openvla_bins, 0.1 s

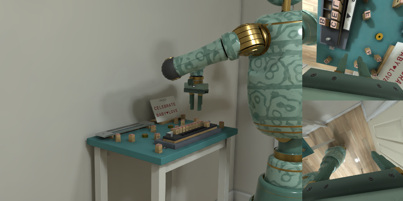R 728 -249 2025, 0 98 17, 78 -10 62, 110. L 215 35 1791, 0 99 16, -79 -10 61, 30. Base. Camera 438, 1 -99 -17

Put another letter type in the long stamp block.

128 128 128 128 128 128 255 122 124 148 128 126 128 69 128 128 128
